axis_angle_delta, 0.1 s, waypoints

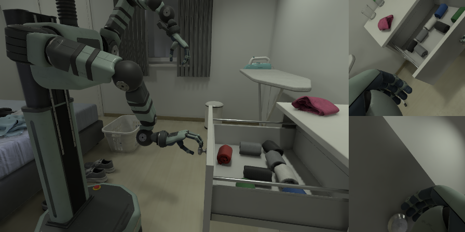R 556 -49 714, 78 1 -63, 63 2 78, 40, tips 13 13 105, 18 66 105, 3 66 105, -10 66 102. L 441 189 1025, -25 -1 -97, -97 1 25, 44, tips 13 -11 104, 18 -68 105, 3 -68 105, -11 -68 102. Base. Camera 603 -723 1066, -18 93 -32, 98 19 0

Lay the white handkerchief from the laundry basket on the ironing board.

right position: -0.5 -0.1 0.4; gripper: 4.1; thumb: 0.0 0.0 0.0; index: 0.0 0.0 0.0; middle: 0.0 0.0 0.0; ring: 0.0 0.0 0.0
left position: 0.1 0.0 0.0; rotation: -0.30 -0.04 -0.95 0.3; thumb: 0.0 0.1 0.0; index: 0.0 0.0 0.0; middle: 0.0 0.0 -0.1; ring: 0.0 0.0 0.0
base: 0.0 0.0 0.0
